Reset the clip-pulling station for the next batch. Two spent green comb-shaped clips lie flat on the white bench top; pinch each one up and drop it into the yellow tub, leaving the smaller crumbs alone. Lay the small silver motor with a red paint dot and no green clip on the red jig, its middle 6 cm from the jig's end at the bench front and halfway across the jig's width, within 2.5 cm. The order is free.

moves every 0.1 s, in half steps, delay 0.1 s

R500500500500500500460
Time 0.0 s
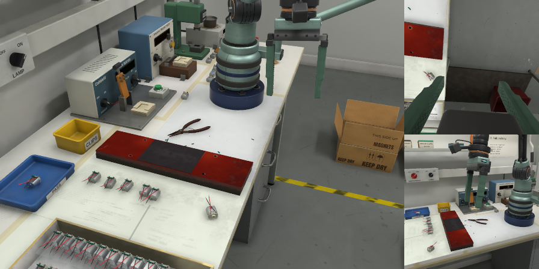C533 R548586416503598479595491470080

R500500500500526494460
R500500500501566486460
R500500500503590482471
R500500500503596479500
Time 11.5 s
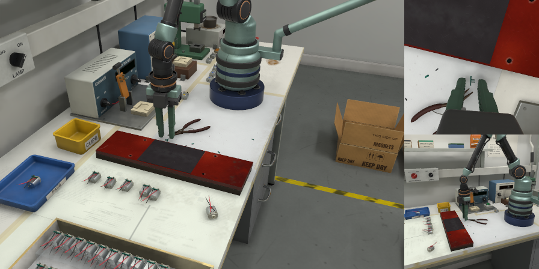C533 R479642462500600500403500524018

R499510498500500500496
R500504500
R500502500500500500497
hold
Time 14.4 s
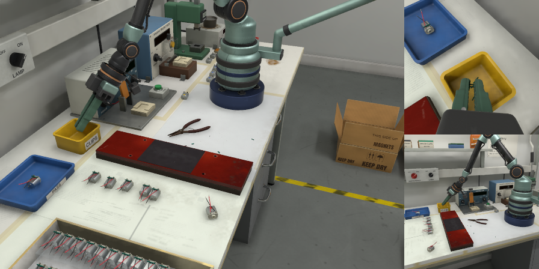C533 R421633457444575465453505588007

R496510501
R500502500500500500500
hold
hold
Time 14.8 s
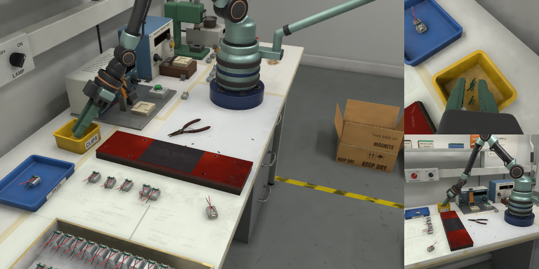C533 R420635457444575466454506588018

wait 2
R513480500502498499500
R527458498504494499520
R545446488506486498500
R563444475509480498500
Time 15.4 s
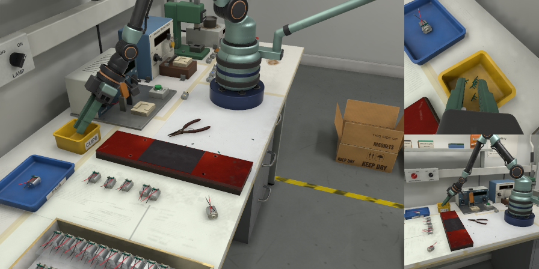C533 R424629457446576465450504587033

R577460457510474496500
R587482441510468496500
R589496431510466496500
R587502430510466496500
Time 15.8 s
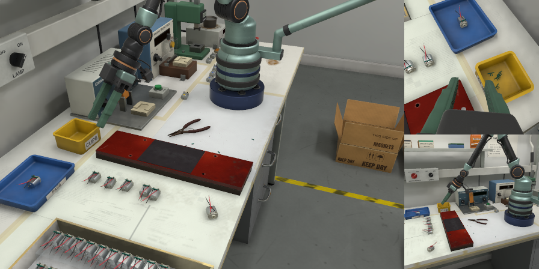C533 R441622447455580461434499575038

R589502428510464499500
R589502428510464499500
R590502427510464499500
R592502429510464499500
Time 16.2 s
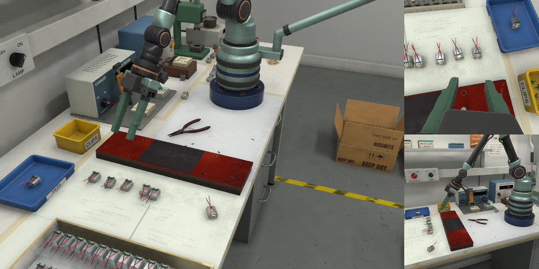C533 R460622432467584457416495554038

R590502430510464499500
R590504430508466501500
R592508429508466501500
R590512430508468501500
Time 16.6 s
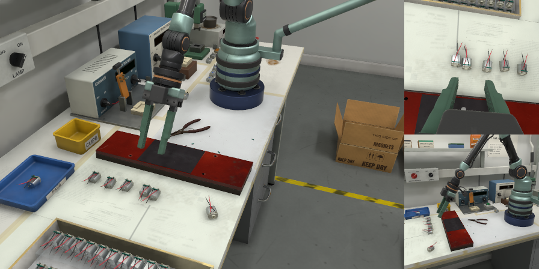C533 R479623418478587456405491529038

R590518430506470500500
R588526434503472500500
R584532438501476502500
R575536443500480500500
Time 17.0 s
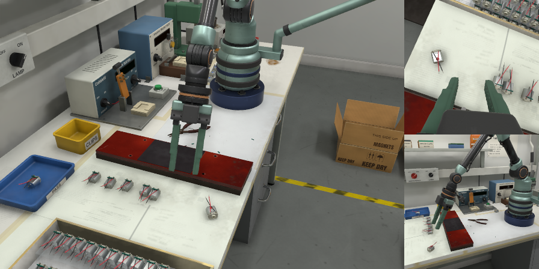C533 R497628403488589456401490507038

R558530457500486500500
R540522470500490500500
R522512483
hold
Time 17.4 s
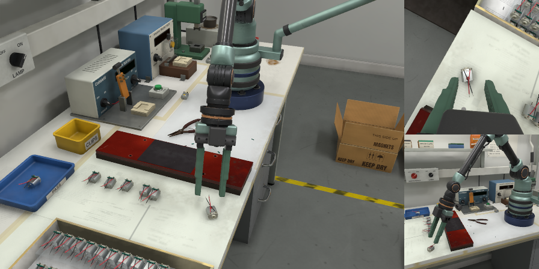C533 R508634395492590456401490497038

hold
hold
R499516493
R497532484497500500500
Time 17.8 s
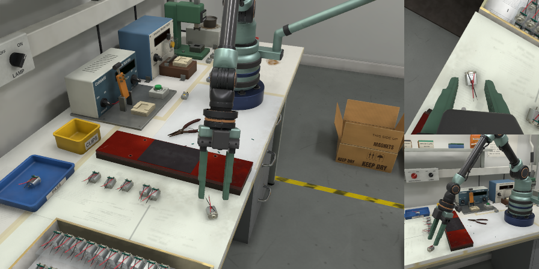C533 R508635394492589456401490497038

R498536483
R498530486497502500462
R498518491
R500506497
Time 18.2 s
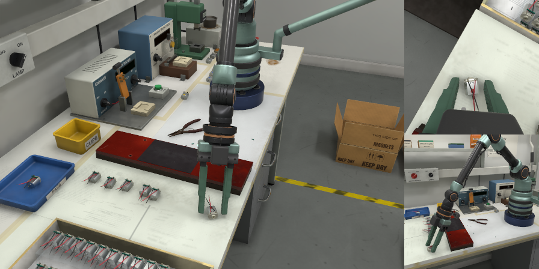C533 R508641391492589454401490498021

R500502500
hold
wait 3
R501484507
R503464516
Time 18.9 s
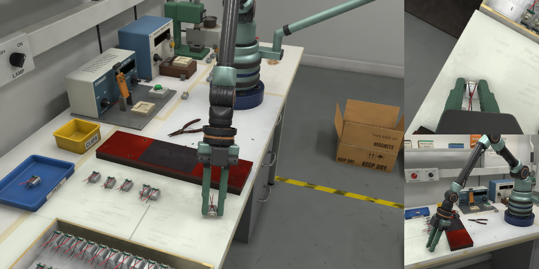C533 R508640391492589454401490498020

R508448530
R512446550
R516462571500498500500
R519482584
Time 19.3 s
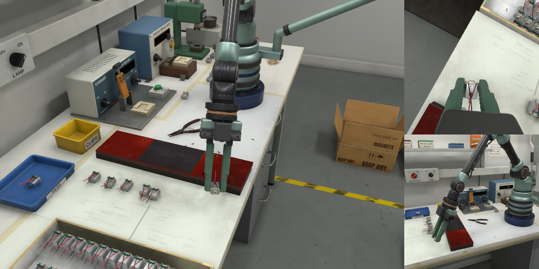C533 R510630402492588454401490498020

R521496585
R520504581
R515516566
R511526546
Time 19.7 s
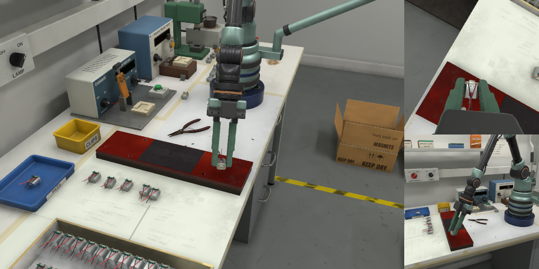C533 R514631419492588453401490497020

R507528526
R504522510501498502518
R501514502
R499506498500500500500
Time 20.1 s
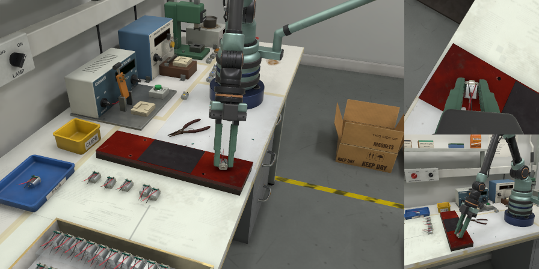C533 R515636423492588454401489496022

hold
hold
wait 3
R501480502503500500500
R500456500507500499540
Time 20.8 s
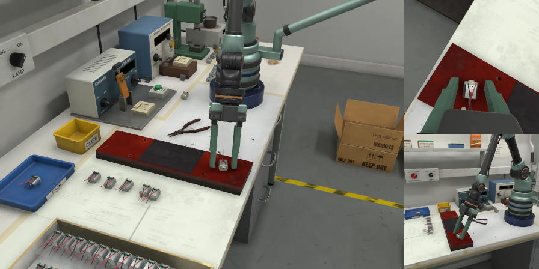C533 R515635423492589454401490496038

R500434500507500499540
R500418500507500499540
R500412497504500499521
R500420497504500499500
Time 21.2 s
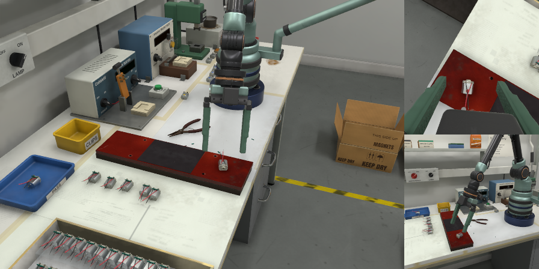C533 R515619423493591459401491496080

R500438500
R500458500
R499478498
hold
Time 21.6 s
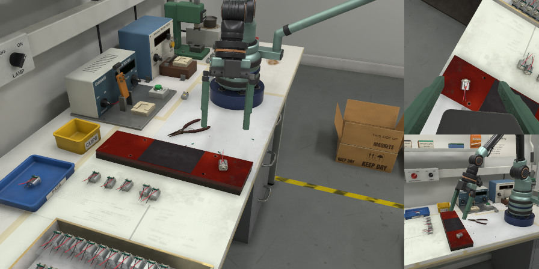C533 R515607423493591460401491496080

hold
hold
hold
hold
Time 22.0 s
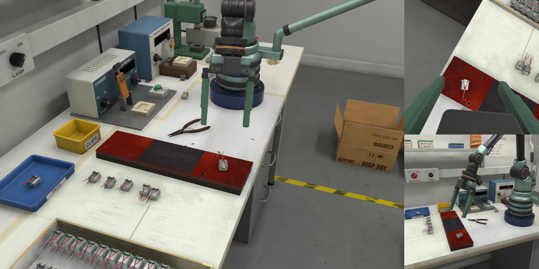C533 R515607423493591460401491496080

hold
hold
hold
hold
